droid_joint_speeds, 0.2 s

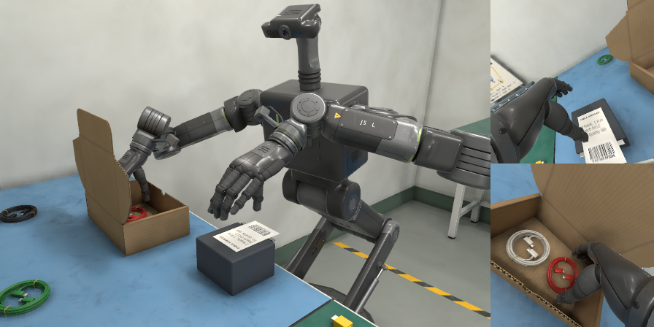R joints 69 42 -46 111 44 -92 46, 562 -200 43, 0 0 -100, 100 3 0, 92, tips 15 -6 124, 21 101 125, 3 101 125, -13 96 122, -27 95 107. L joints 106 58 -79 122 57 -71 68, 546 186 152, 24 -15 -96, -97 3 -25, 96, tips 15 9 124, 21 -103 125, 4 -103 125, -13 -103 122, -28 -101 104. Torso joints 164. Base. Camera 1020 668 459, -68 -66 -31, -70 72 0

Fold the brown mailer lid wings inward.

[0.16, -0.03, 0.07, 0.00, 0.12, -0.18, -0.03, 0.00, 0.000, -0.005, 0.000, 0.000, 0.000, 0.000, 0.000, 0.005, 0.000, 0.000, 0.018, 0.000, -0.002, 0.017, -0.007, 0.00, 0.00, 0.00, 0.00, 0.00, 0.00, 0.00, 0.00, 0.000, 0.000, 0.000, 0.000, 0.000, 0.000, 0.000, 0.000, 0.000, 0.000, 0.000, 0.000, 0.000, 0.000, 0.000, 0.000, 0.000, 0.000, 0.00]
